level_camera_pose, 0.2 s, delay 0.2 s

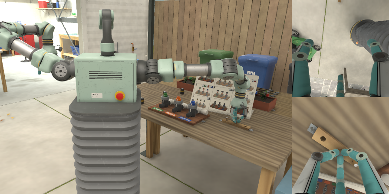R 568 608 1371, 0 100 0, -83 0 56, 7, tips 0 -12 146, 10 5 146, -10 5 146. L -571 331 1452, 0 100 0, 100 0 3, 142, tips 0 82 147, 71 -41 147, -71 -41 147. Base. Camera 644, 1 32 95, 100 -2 0
R642652593500600500417500556007t500500500i500500500m500500500 L357583613500600500600500503142t500500500i500500500m500500500 B500500500

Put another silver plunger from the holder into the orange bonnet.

R638642595500600500417500556000t500509495i487493493m513493493
